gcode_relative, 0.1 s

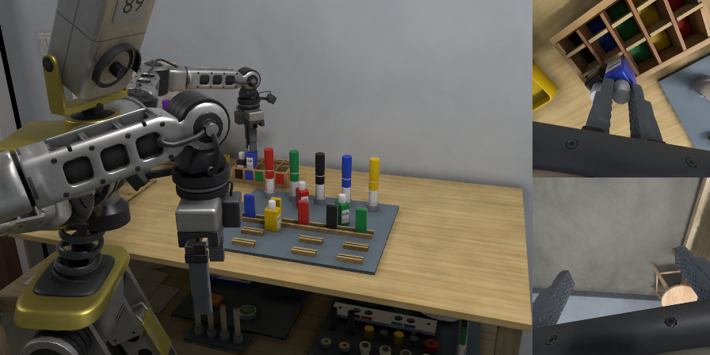R 301 -364 1127, 0 0 -100, 0 100 0, 110. L 263 669 940, 0 0 -100, 46 -89 0, 18. Base. Camera 423 -987 1524, -7 92 -38, 100 6 -4

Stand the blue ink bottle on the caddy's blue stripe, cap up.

T2 G91 G1 X0.1 Y0.0 Z-6.6 A0.0 B0.0 C0.0 S10.0
